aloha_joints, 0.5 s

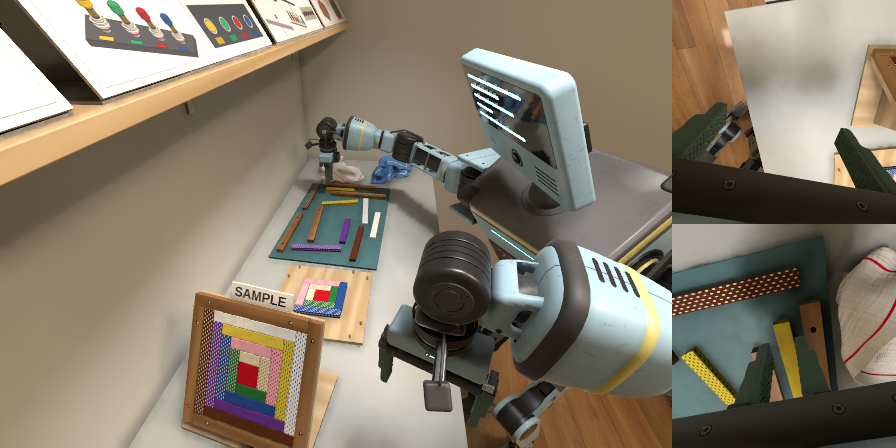R joints 125 91 -77 57 -96 100 -1, 343 -781 63, 0 1 -100, -55 -83 -1, 24. L joints 159 31 -106 77 -63 99 80, 580 210 226, 0 -1 -100, 60 -80 0, 110. Torso joints 259. Base. Camera 779 404 666, -30 -78 -55, -92 38 -3
[2.779, 0.543, -1.845, 1.336, -1.096, 1.724, 1.405, 1.00, 2.186, 1.595, -1.352, 1.001, -1.676, 1.745, -0.015, 0.22, 0.259, 0.000, 0.000, 0.000]

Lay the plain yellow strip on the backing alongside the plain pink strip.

[2.780, 0.543, -1.845, 1.337, -1.096, 1.724, 1.405, 1.00, 2.131, 1.601, -1.392, 1.007, -1.625, 1.673, -0.015, 0.22, 0.259, 0.000, 0.000, 0.000]
